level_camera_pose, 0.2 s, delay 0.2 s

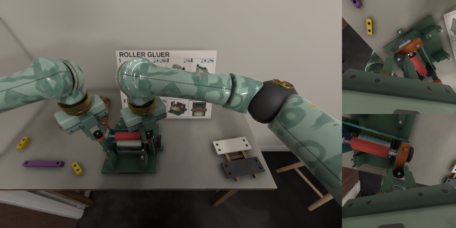R -72 385 255, 0 100 0, 88 0 48, 24. L -236 384 254, 0 100 0, 73 0 69, 24. Base. Head 0 49. Camera 535, 0 75 66, 100 0 0
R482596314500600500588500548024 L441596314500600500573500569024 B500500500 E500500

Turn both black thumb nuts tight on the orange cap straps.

R482596314499600499594500467000 L441596314500600500600500492000
